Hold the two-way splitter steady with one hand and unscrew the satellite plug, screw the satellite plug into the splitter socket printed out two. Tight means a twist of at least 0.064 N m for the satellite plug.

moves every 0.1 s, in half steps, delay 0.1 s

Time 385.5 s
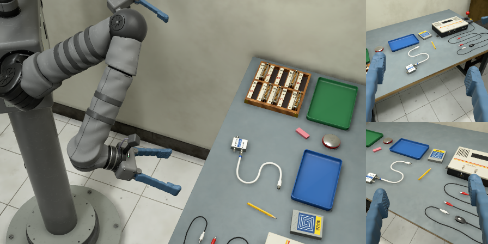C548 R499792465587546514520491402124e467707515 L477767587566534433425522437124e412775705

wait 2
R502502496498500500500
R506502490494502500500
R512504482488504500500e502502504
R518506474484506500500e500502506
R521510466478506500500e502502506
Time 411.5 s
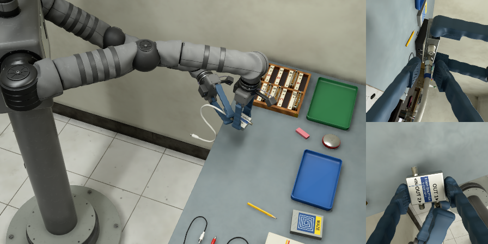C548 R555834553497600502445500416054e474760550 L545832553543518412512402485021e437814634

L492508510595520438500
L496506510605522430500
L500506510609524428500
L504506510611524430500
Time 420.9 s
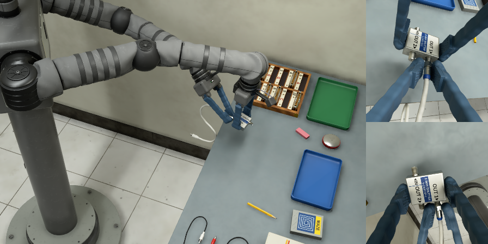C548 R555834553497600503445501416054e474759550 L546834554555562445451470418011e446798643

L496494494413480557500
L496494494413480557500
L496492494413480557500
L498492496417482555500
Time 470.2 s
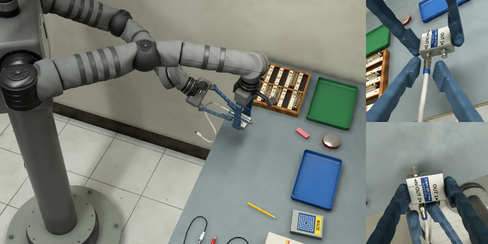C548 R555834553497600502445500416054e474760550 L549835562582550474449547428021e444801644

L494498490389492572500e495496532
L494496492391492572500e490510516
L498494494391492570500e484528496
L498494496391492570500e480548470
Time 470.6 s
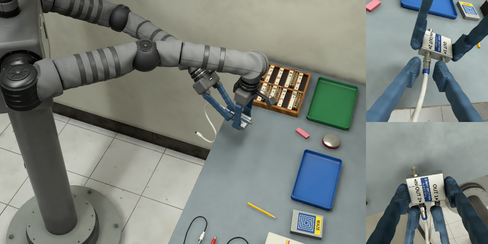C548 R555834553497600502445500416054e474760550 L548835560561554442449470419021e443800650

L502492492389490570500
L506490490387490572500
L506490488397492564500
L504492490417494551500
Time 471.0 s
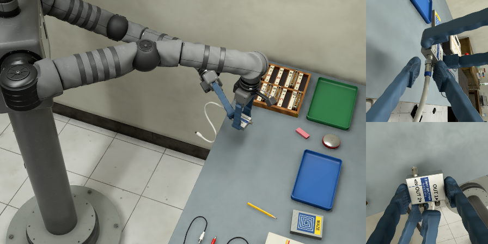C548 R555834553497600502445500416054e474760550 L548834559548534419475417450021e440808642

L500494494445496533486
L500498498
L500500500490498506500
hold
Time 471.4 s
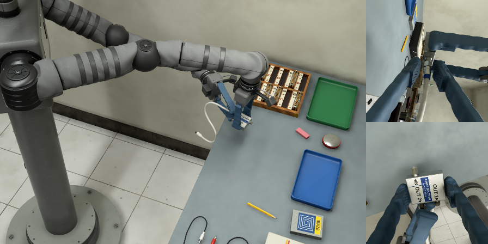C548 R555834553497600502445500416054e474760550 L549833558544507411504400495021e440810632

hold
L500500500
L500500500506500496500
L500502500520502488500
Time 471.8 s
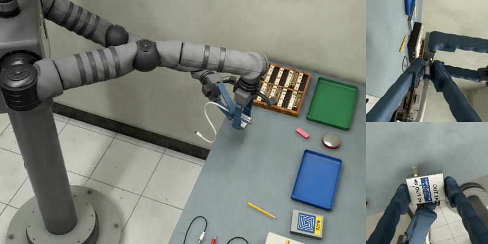C548 R555834553497600502445500416054e474760549 L549833558545506411505400495011e440810632

L500504500542504473504
L500506502563506459500
L502508504577506449500
L502508504585508445500e505480552
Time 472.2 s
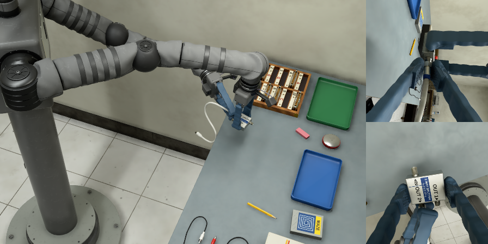C548 R555834553496600502445500416054e474760549 L549834558545519413492403475011e440810636

L502508504587508443500e511470548
L502506506587508443500
L502506506587510443500
L504504506587510443500
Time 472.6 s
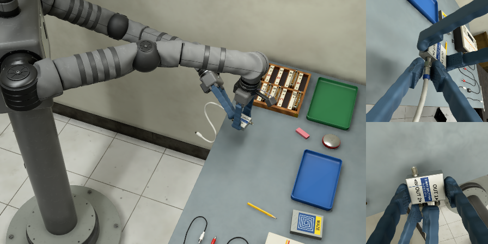C548 R555834553496600502445500416054e474760549 L550835558553545428462436433011e442805645

L504504506587510443500
L504502508587510443500e506496488
L506500508587510443500
L506498506587508443500
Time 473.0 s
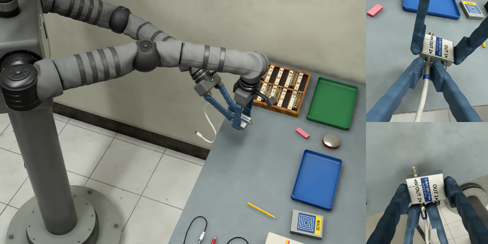C548 R555834553496600501445499416054e474760549 L550836560567556452446494416011e444800647

L506496506589508443500
L506496506589508443500
L504494506589508443500
L504494504589508443500
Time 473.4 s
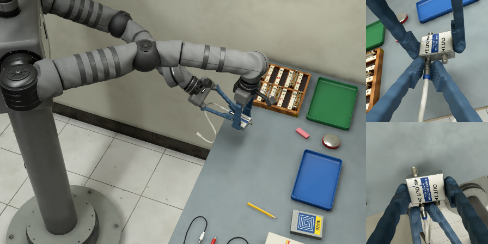C548 R555834553497600501445499416054e474760550 L551835561585548477451554431011e444802642

L504492504589508443500
L504492502589508445500
L502492502581508451500
L502494500565506461500
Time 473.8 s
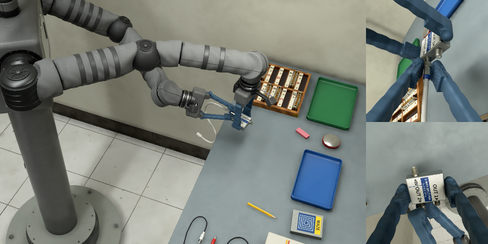C548 R555834553497600502445500416054e474760550 L552834561597523492476593473011e444803636

L500494500544504473500
hold
L500498500508500496500
hold
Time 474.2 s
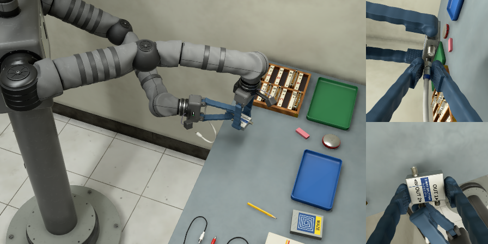C548 R555834553496600502445500416054e474760549 L552833562600506494495600504011e444803633

hold
L500500500500500500510
hold
hold
hold
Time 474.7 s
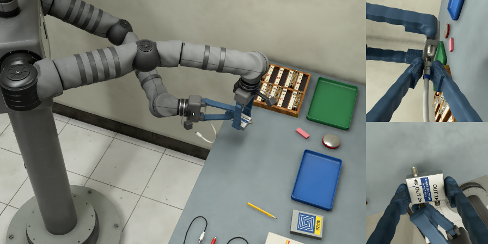C548 R555834553496600502445500416054e474760549 L552833561600505494495600505011e444803633

L500500500498500502500
L498504502482498510500
L496506502462498521500
L492508504433496539500
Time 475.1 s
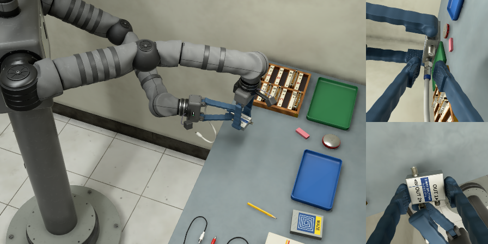C548 R555834553497600502445500416054e474760550 L552833562600507494493600502021e444803633

L490508504411494555500
L490508502395494568500
L492508496391494572500
L494504494389494572500
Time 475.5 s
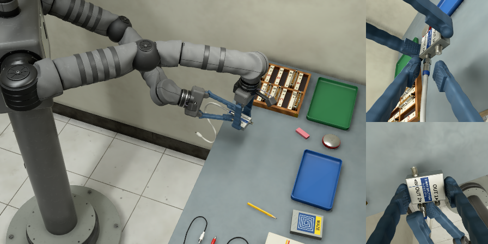C548 R555834553497600502445500416054e474760550 L550835562594531488467584457021e443804639

L494504492389494574500
L494502492389494574500
L494500490389494574500e499486538
L496496492391494572500e492504522
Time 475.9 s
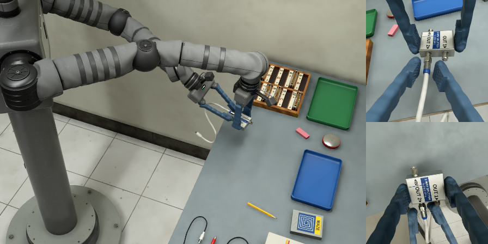C548 R555834553497600502445500416054e474760550 L549836561576554462445520419021e443802647

L496494492391494570500e482530500
L498492494391494570500e478546476
L498494494389494570500
L502492492389492570500
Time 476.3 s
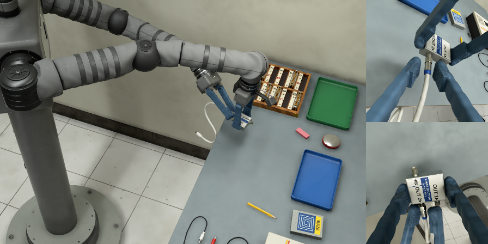C548 R555834553497600502445500416054e474760550 L548835560555547431456446428021e441805648

L506490488389492570500
L506490488405494560500
L502494492427496545486
L500496496456498527500
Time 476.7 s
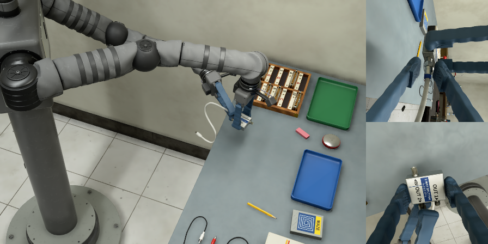C548 R555834553497600502445500416054e474760550 L549834558545517412492403477021e440810635

hold
hold
hold
hold
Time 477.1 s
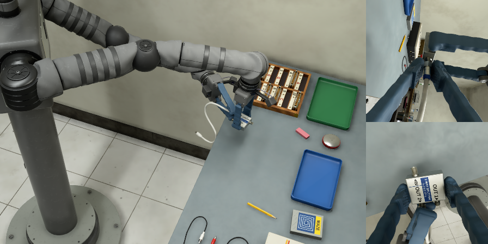C548 R555834553497600502445500416054e474760550 L549833558544505410503400496011e441810630

hold
L500502500512500492504
L500502500528500482500
L500504502551502467500
L500506502569504455500
L502508504581506447500
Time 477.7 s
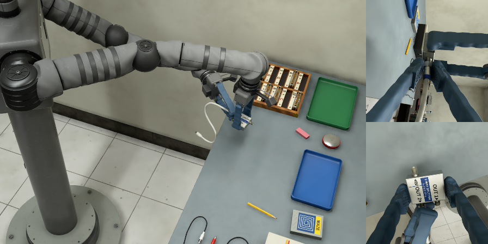C548 R555834553496600502445500416054e474760549 L549834558545514412494402482011e440811633

L502508504585506443500
L502506506587506443500
L502506506587508443500e511470538
L502506506587508443500
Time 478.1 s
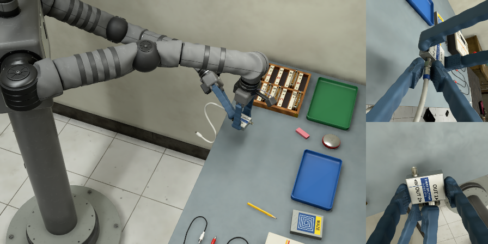C548 R555834553496600502445500416054e474760549 L550835558552540424465429439011e441807644

L504504506587508443500
L504504506587508441500
L506500508587508443500
L506500508587508443500e500510474
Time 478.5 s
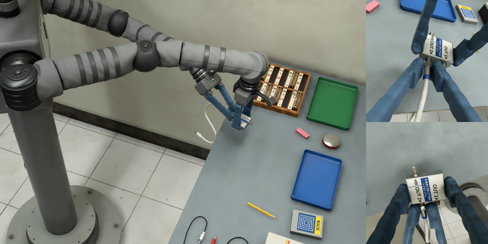C548 R555834553496600501445499416054e474760549 L550836559566554448447484417011e442803646

L506498508589506443500e497514468
L504496506589506443500
L504496506589506443500
L504494504589506443500
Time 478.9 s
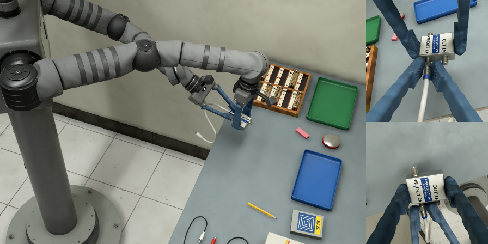C548 R555834553497600501445499416054e474760550 L551835561583549473449546427011e442805642

L504494504589506443500
L504492504589506443500
L504492502589506445500
L502492502575504453500
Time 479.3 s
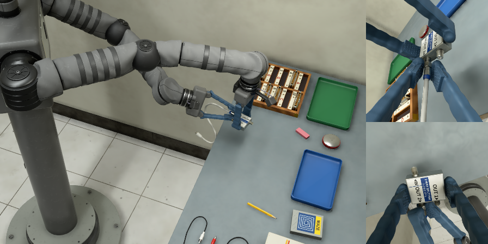C548 R555834553497600502445499416054e474760550 L552835561596526490472590465011e442807636

L500494500557504465500
L500496500534502479500
hold
hold
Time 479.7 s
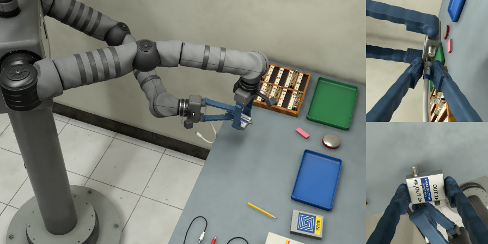C548 R555834553497600502445500416054e474760550 L552833561600506494494600500011e442807632

hold
L500500500500500502510
hold
hold
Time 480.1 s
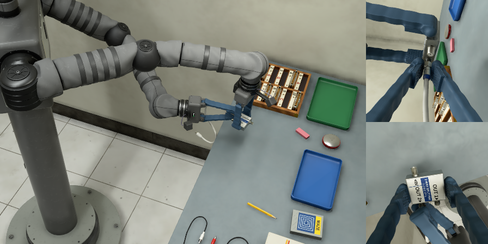C548 R555834553496600502445500416054e474760549 L552833561600504494496600504011e442807632

L500500500500500500500
hold
L498502502484498508500
L496506502464498521500
L494508504435496539500
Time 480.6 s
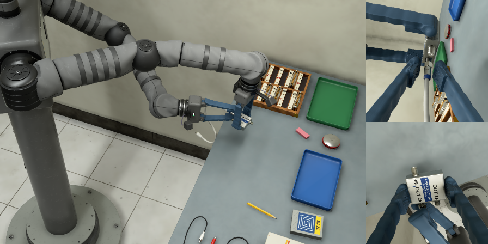C548 R555834553497600502445500416054e474760550 L552833561600505494495600502021e442807632

L490508506413496555500
L490508502397496566500
L490506498391496570500
L494506492389496572500
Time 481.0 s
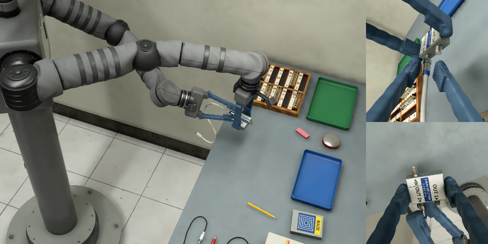C548 R555834553497600502445500416054e474760550 L550835562595529488468585458021e441808638

L494504492389496572500
L494502490389496574500
L494500492389496574500
L496496492389496572500e498492526
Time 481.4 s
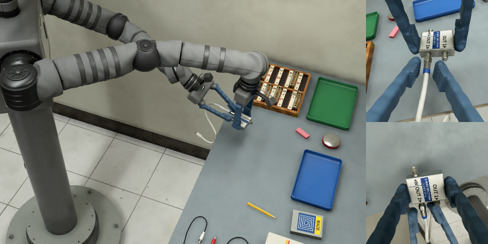C548 R555834553497600502445500416054e474760550 L549836561577552463446523419021e441806646

L496494492391496570500e488520500
L496494494391496570500e482540474
L498492492391496570500
L502490492391496568500e487542422
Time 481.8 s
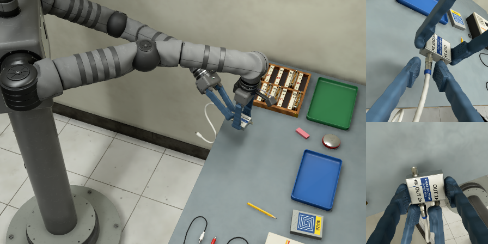C548 R555834553497600502445500416054e474760550 L549836560557546432455448427021e440807647

L506490490395496566500e494528398
L506492490407496560500e502510398
L502494490425496547500
L500496494449498533486
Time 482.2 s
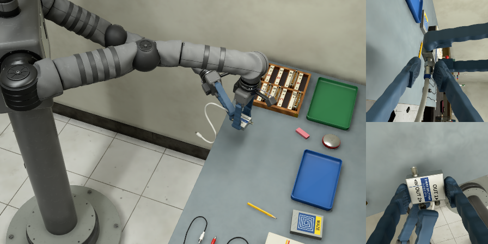C548 R555834553497600502445500416054e474760550 L549834559545517412488404475021e439812632

hold
L500498500490500506500
hold
hold
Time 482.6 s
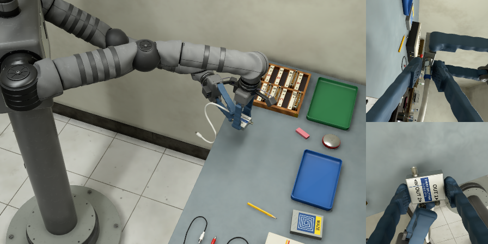C548 R555834553497600502445500416054e474760550 L549833558544503410502400497011e440810626

hold
L500502500506500496500
L500502500520500486504
L500504500542500473500
L500506502563502459500
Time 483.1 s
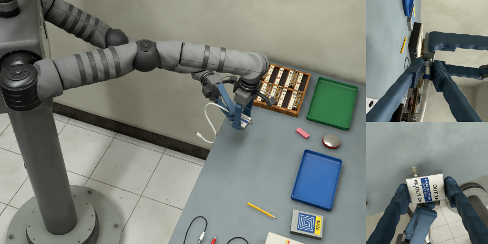C548 R555834553496600502445500416054e474760549 L549834558544507411498400491010e440811627

L502508504577504449500
L502508504583504445500
L502508506585504443500
L502506506587504443500
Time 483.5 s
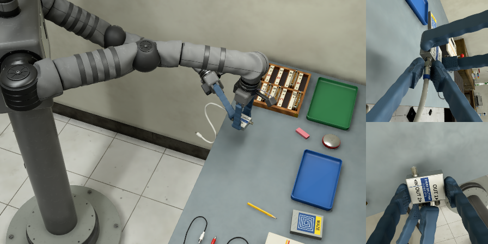C548 R555834553496600502445500416054e474760549 L550835558549533420470420448011e438813635

L504506506587506441500
L504504506587506441500
L504504506587506443500
L504502508589504443500
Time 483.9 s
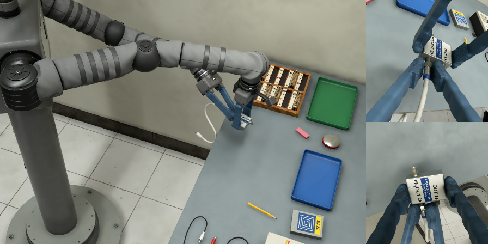C548 R555834553496600502445499416054e474760549 L550836559563551441448471420011e438812641

L506500508589504443500
L506498506589506443500e506494490
L506498506587506443500e506494488
L506496506589506443500
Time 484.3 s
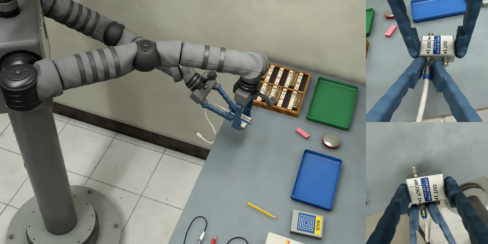C548 R555834553497600502445500416054e474760550 L551836560580550467447533422011e438812639

L504496506589504443500
L504494504589504443500
L504494504589504443500
L504492504589504445500
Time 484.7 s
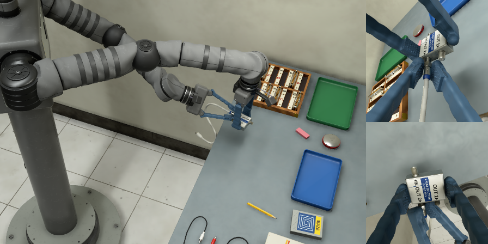C548 R555834553497600501445499416054e474760550 L552835561594531487467582454011e439812636

L502492502581504449500
L502494500565502461500
L500496500544502473500
hold
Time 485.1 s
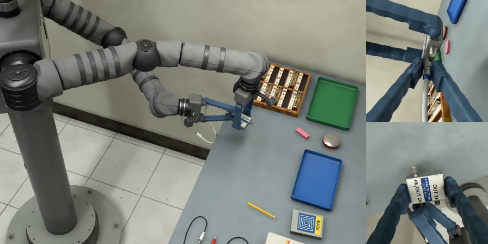C548 R555834553497600502445500416054e474760550 L552834561600505494494600497011e439812632

L500498500
L500500500502500500500
hold
L500500500
L500500500500500500510
hold
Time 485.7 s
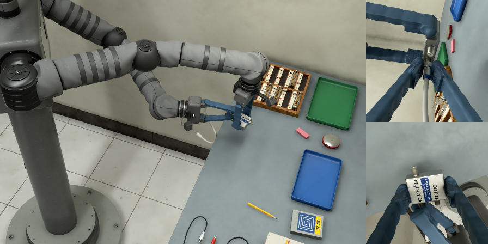C548 R555834553496600502445500416054e474760549 L552833561600502494498600503011e439812631

hold
hold
L500502500492500506500
L498504502474498516500
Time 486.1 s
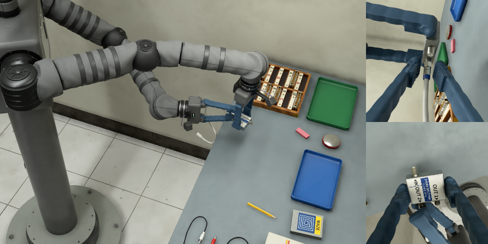C548 R555834553497600502445500416054e474760550 L552833561600502494498600503021e439812631

L494506504449498533500
L490508504421498549500
L490508504401498562500
L490508500391496570500
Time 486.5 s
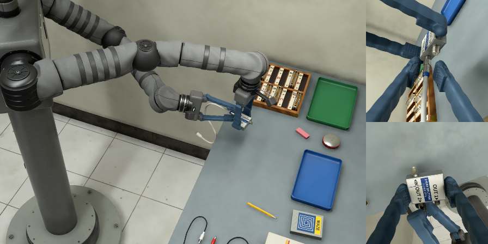C548 R555834553497600502445500416054e474760550 L551835562597521491478593471021e438813634

L492504494389498572500
L494504490389498574500
L494502490389498574500
L494502490389498574500
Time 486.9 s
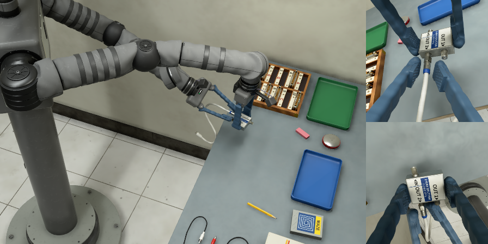C548 R555834553497600502445500416054e474760550 L550836561582548469449540424021e438812640

L494500490389498574500e505484532
L496496492389498572500e500494518
L496490492389498572500e496508494
L498490494389498572500
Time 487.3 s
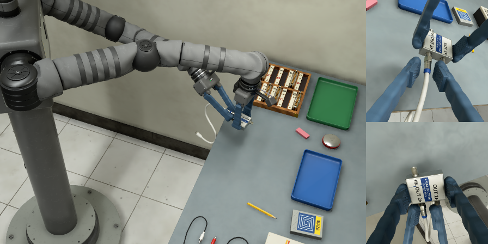C548 R555834553497600502445500416054e474760549 L549836560561548437450462422021e439809646

L502488494393498570500e491530430
L504490492403498562500e492528402
L506492490413498555500e500512394
L502498490425498547500e509492414
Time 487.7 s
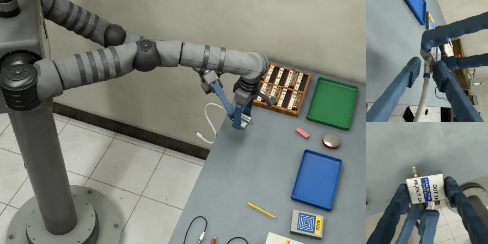C548 R555834553497600502445500416054e474760550 L549834559547524415478410462021e438813636

L500498492439498539500
L500496494456498529486
hold
hold
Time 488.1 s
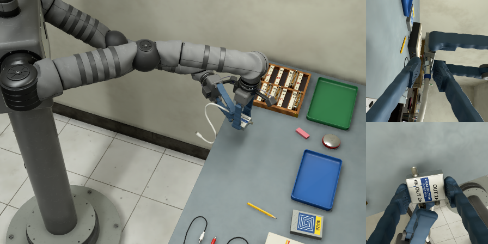C548 R555834553497600502445500416054e474760550 L549834558544503410500400496021e440811625

hold
L500500502500500500500
hold
L500502500506500496500
L500502500518500488500
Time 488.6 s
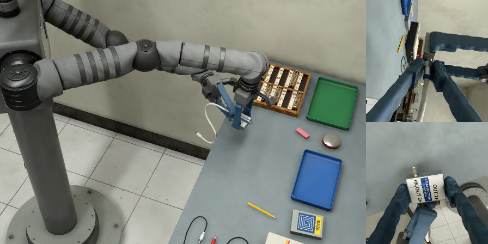C548 R555834553497600502445500416054e474760550 L549834558544502410501400498010e440810624

L500504500536500475504
L500506502553502465500
L500506504565502457500
L502506504571502453500
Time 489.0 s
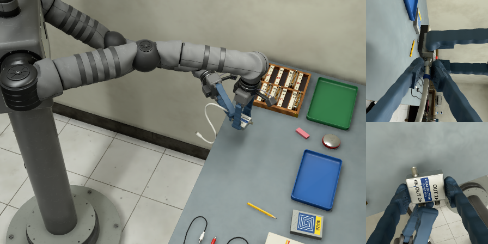C548 R555834553496600502445500416054e474760549 L549834558545516412486404475011e438813626

L502506504571502451500
L502506504571502451500
L502506506571502451500
L504504506571502451500
